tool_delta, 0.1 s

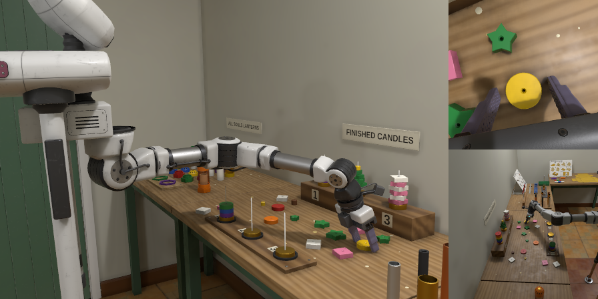R 380 466 1124, 35 93 13, 34 0 -94, 68. Base. Camera 483, -1 17 99, 100 3 0

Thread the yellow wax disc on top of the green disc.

R500500500500500500473 B500500500
